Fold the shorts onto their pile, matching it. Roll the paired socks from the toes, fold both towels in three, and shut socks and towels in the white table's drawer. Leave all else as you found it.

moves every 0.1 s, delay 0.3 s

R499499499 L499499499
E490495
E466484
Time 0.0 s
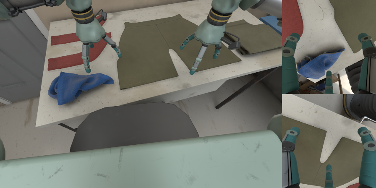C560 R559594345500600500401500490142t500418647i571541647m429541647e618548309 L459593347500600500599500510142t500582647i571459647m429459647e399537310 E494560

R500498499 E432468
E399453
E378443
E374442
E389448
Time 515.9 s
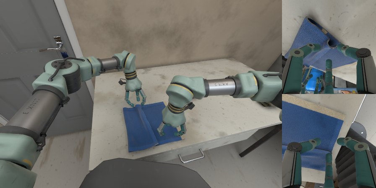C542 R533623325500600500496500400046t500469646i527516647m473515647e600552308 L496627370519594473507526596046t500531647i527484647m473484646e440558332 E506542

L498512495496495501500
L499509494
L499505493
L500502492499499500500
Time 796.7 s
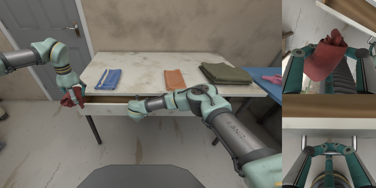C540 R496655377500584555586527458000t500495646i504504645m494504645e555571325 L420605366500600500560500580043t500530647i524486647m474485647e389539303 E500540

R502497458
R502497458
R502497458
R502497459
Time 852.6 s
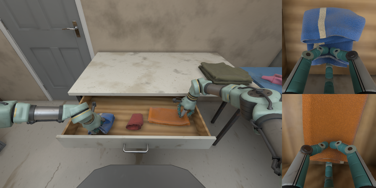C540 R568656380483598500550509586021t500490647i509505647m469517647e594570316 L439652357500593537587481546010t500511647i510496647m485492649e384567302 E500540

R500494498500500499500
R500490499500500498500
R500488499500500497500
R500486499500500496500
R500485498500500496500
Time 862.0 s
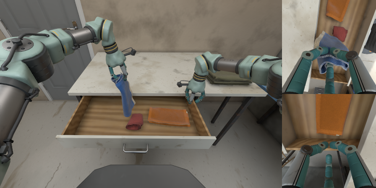C540 R574623378500600500551500586021t500490647i509505647m469518647e598545314 L480589388524597503559488420010t500511647i510495647m484495649e433536323 E500540

L505499500
hold
hold
hold
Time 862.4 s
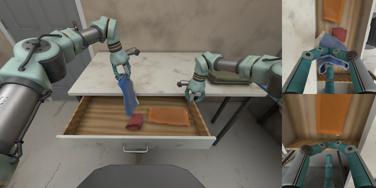C540 R574623378500600500551500586021t500490647i509505647m469518647e598545314 L483589389524597500549488414010t500511647i510495647m484495649e440536324 E500540

hold
hold
hold
L499499497
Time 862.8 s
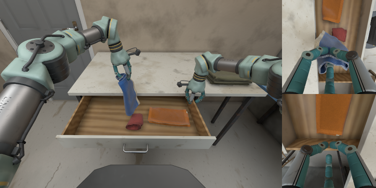C540 R574623378500600500551500586021t500490647i509505647m469518647e598545314 L484589389524597500548488413010t500511647i510495647m484495649e441537324 E500540

L498499496
hold
hold
hold
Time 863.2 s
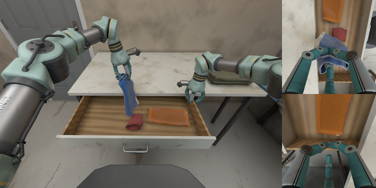C540 R574623378500600500551500586021t500490647i509505647m469518647e598545314 L484589389524597500548488413010t500511647i510495647m484495649e440537324 E500540

L499499497
hold
hold
hold
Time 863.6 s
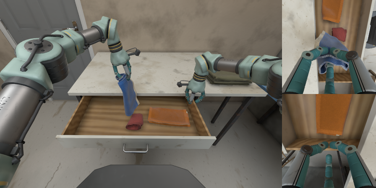C540 R574623378500600500551500586021t500490647i509505647m469518647e598545314 L483589389524597500548488413010t500511647i510495647m484495649e440537324 E500540

hold
hold
hold
L498499497
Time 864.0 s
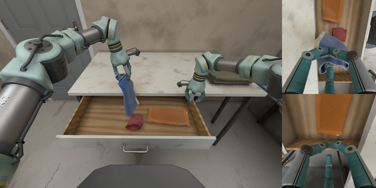C540 R574623378500600500551500586021t500490647i509505647m469518647e598545314 L483589389524597500548488413010t500511647i510495647m484495649e440537324 E500540

L496500497
L493502496
L490505495
L487507494
L486509494
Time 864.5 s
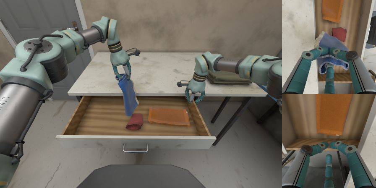C540 R574623378500600500551500586021t500490647i509505647m469518647e598545314 L483589389524597500548488413010t500511647i510495647m484495649e439537324 E500540

L487510494
L488512494
L491514495
L492516496500500499500
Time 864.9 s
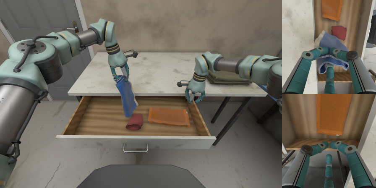C540 R574623378500600500551500586021t500490647i509505647m469518647e598545314 L479592388524597500548488413010t500511647i510495647m484495649e434538324 E500540

L494518496
L494520496500500498500
L492520496
L490519496500500498500
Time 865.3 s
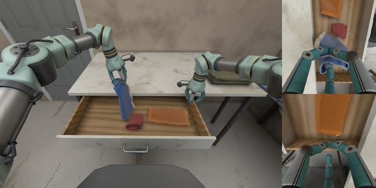C540 R574623378500600500551500586021t500490647i509505647m469518647e598545314 L477597387524597500548488413010t500511647i510495647m484495649e430540323 E500540

L486518496500500498500
L481517495500500497500
L478516495501500497500
L475516495500500496500
